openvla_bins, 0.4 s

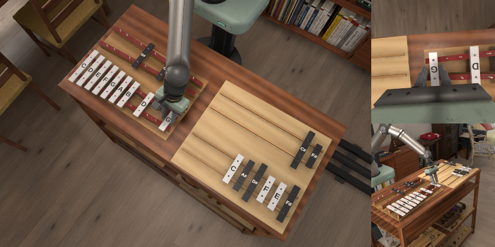R -62 -22 1083, -17 58 80, -83 -52 20, 29. Base. Camera 1942, -2 -33 -94

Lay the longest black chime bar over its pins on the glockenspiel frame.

182 114 110 128 128 128 81 128 128 128
